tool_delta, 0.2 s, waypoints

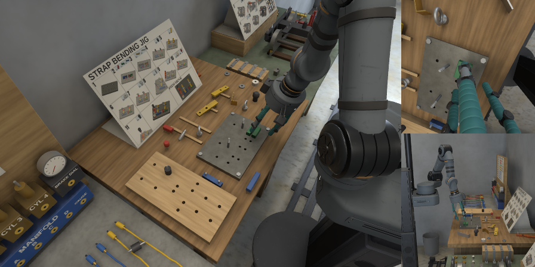R 200 668 577, -21 97 15, 88 13 46, 62. Base. Camera 741, -1 77 63, 100 2 0

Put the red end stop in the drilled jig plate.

R504495495501499500501 B500500500
